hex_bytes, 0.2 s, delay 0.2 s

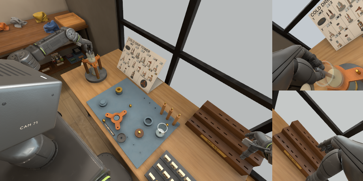R 426 485 129, 0 100 0, 66 0 75, 81, tips 13 -10 103, 18 89 104, 3 90 105, -11 90 102, -24 88 86. L -332 570 814, 0 100 0, -64 0 -77, 3, tips 13 -30 104, 20 -45 106, 6 -45 105, -8 -35 50, -18 -34 45. Base. Camera 820, 2 78 62, 100 -3 0

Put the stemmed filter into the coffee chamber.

8008008008008008000008008008008008008008008008008008008008008008008017FC8087FE80081CF6680084180D80C7D880D8017D980D800800800800800800800800800
